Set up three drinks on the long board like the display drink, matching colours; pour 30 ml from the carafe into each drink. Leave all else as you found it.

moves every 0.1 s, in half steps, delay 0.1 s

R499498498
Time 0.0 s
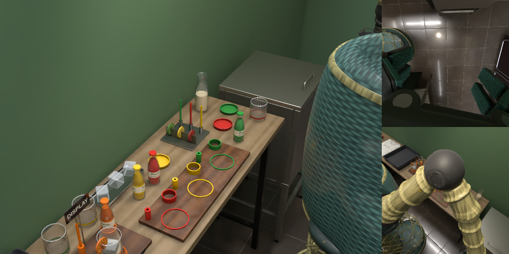C535 R679709658500600500574500567112e643549605

B499500503
B498500512
R499500498 B496500524
R496500501 B494500536
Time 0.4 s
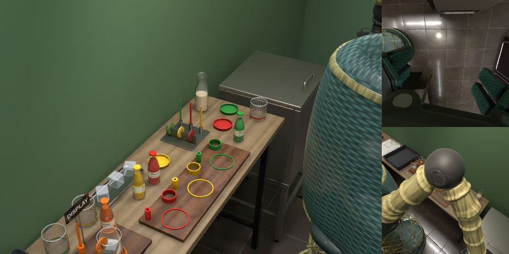C535 R673709659499600500571501570112e639549605

B493500546
R496498498 B491500556
R496498498 B490499564
B489499569
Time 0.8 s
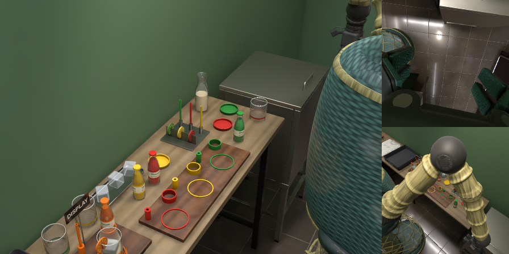C535 R644709662500600499559501581112e620549604

B488499574
R499498498 B487499577
B487499578
B488499577
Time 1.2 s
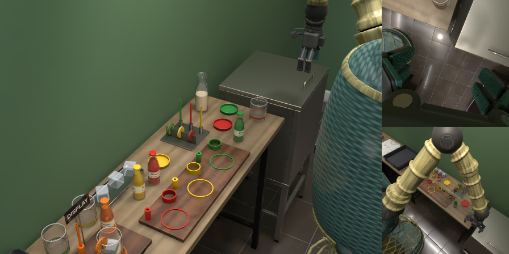C535 R604709659500600499539501592112e594549597

B488499573
B489499568
B490499562
B491499553
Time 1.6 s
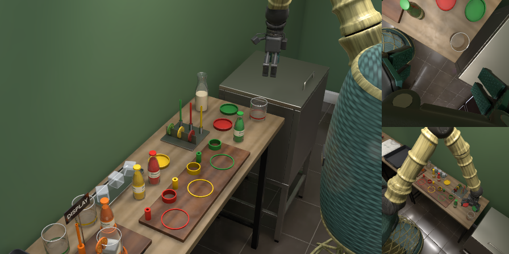C535 R569709648500600499519500598112e572549585

R502500499 B493499544
R503500501 B495500534
B496500521
R503500501 B498500510
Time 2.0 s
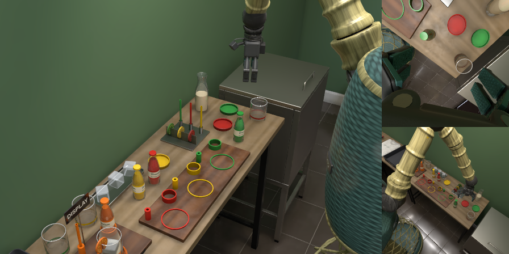C535 R553709640500600500509500600112e563549578

R506498501
hold
hold
R499500498
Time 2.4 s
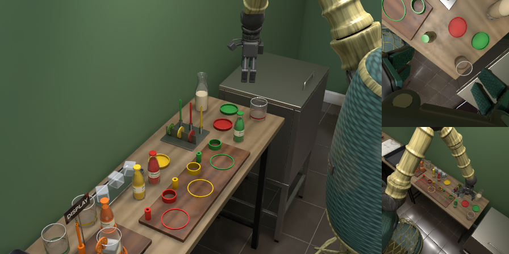C535 R553709640500600499508501600112e563549578

hold
hold
R497492509500504500490
R492490524500508500500
R486520543500514500500
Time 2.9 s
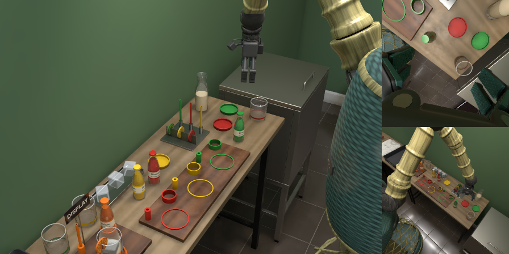C535 R553708642500600499510501599109e562550578

R482556558500518500500
R478574571500520500500
R476576572500522500500e462574565
R478572568503522501500e463578559
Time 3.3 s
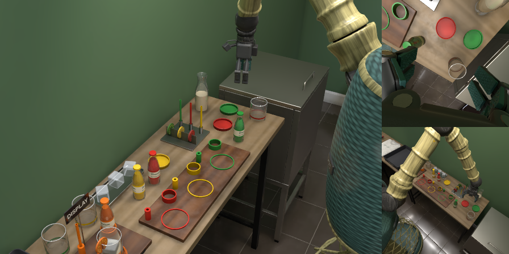C535 R548720655500600499524501597102e554564591

R479570565503522501500e468578556
R479572562503522501500e472582555
R479576562504522502500e475582553
R482584556502520503500e477584552
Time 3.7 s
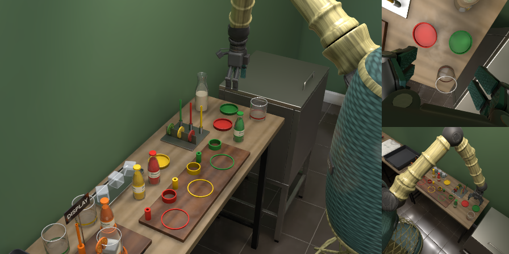C535 R543736669501600499540500592102e547582603

R486590548501518502500e483584550
R488592532e491582547
R493588519e498576543
R497570507
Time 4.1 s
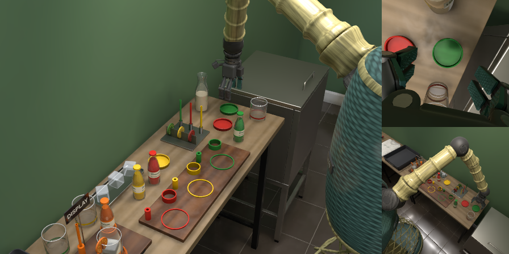C535 R541756679501600499549501587102e543601613

R500550500
R498522497
R499504496
hold
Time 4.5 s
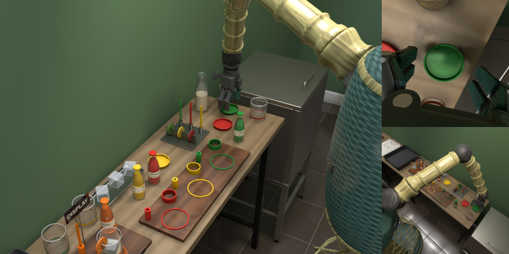C535 R540766680500600500549500587102e544606615

hold
hold
hold
R501500497
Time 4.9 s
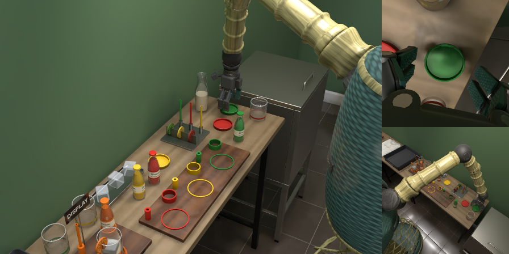C535 R540765680500600500549500587102e544605615

R501500497
hold
hold
hold
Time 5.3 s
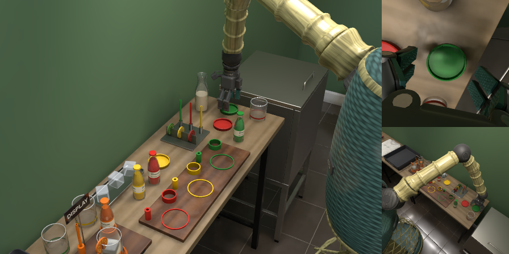C535 R540765679500600500549500587102e544606616

hold
R501506497
R501514497
R501520497
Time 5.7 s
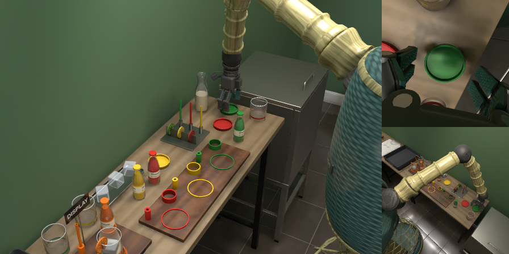C535 R540767680500600500549500587102e544607616

R499520498
R500514500
R500506500
R500502500
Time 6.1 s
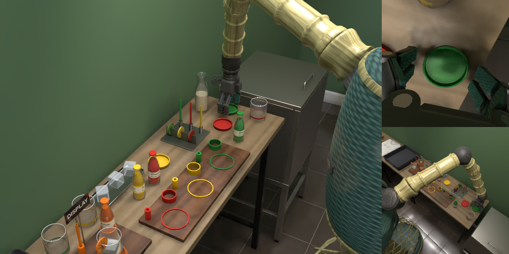C535 R540771680500600500549500587102e544610618

R500500500
R502498499500502500472
R501498497
R501498497
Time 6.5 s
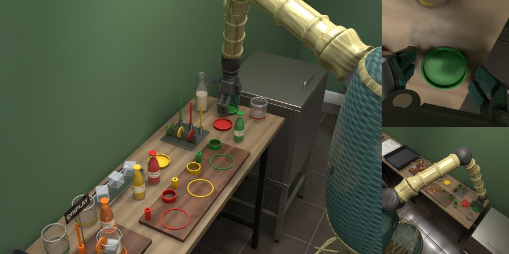C535 R540771680500600500549500587095e544610618

hold
hold
hold
hold
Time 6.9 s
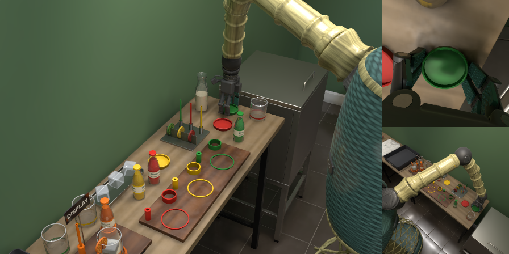C535 R540771680500600500549500587080e544610618

R501500497500500500490
hold
hold
R502502499
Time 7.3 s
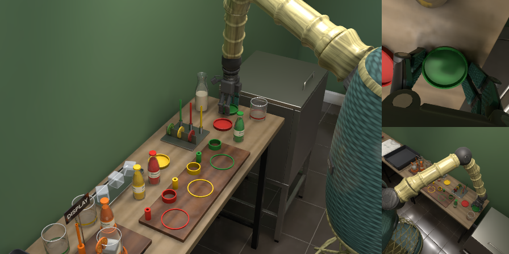C535 R540771680500600500549500587080e544610618

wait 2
R502478499
R502450499
R499420498e496442469
R500400493e492432457
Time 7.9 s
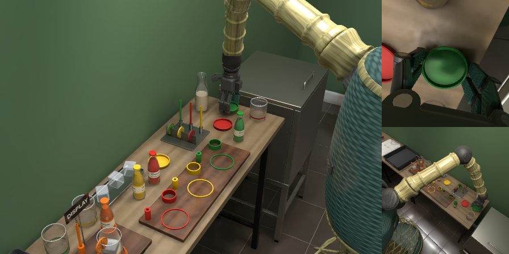C535 R540765680500600500549501587080e544603615

R496392476e495422450
R495400457e495426446
R490416432e492432442
R487440410e490444442
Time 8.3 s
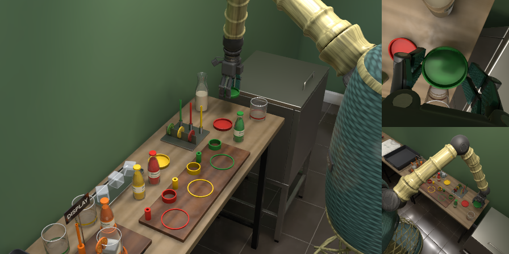C535 R540744675499600500549500587080e544584602

R485462399e487456446
R483480393e489466455
R484488395e491470458
R485492396e491470455
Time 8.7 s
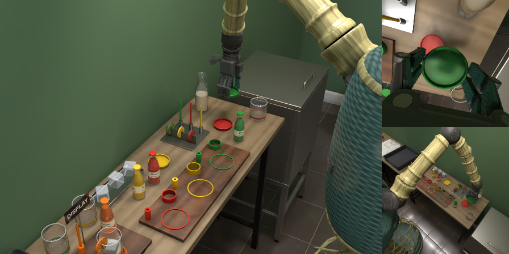C535 R537736652500600500549500587080e542574589

R487494402e494468451
R487494402e494468448
R485488396e495468446
R484484388e495468443
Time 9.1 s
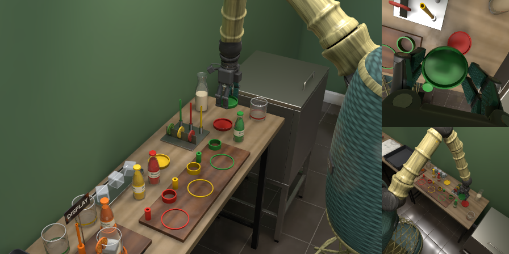C535 R534734631500600500549500587080e541567578

R484484388e495470443
R484486395e495472443
R487492398e495474443
R485496396e496480447
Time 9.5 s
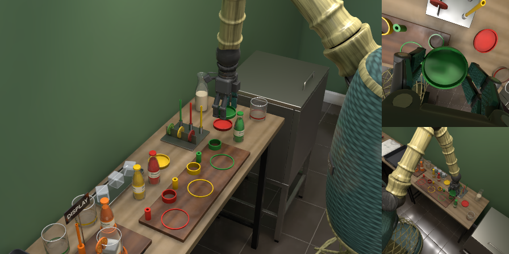C535 R530731607500600501549499587080e539560565

R485512399e493494468
R486536408e488514503
R491570436e484542559
R495594467e486568604
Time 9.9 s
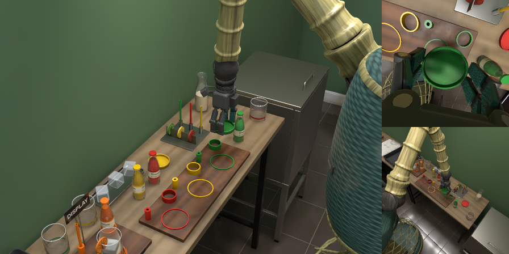C535 R527736587500600501549499587080e536563564

R499604488e493586628
R501600497499500503500e498592625
R500580500e504582601
R500558500e505562572
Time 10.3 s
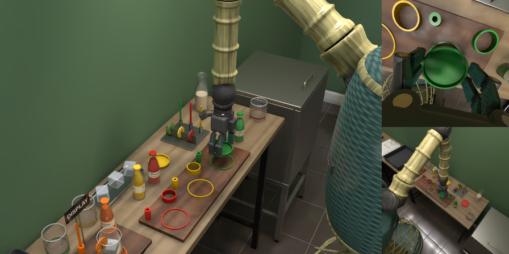C535 R527758584500600500549500587080e534582587

R500530500e505532540
Re504510517
hold
hold
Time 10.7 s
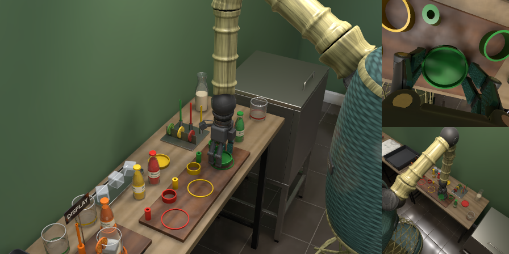C535 R527764584500600500549500587080e534586593

hold
hold
hold
R501498502
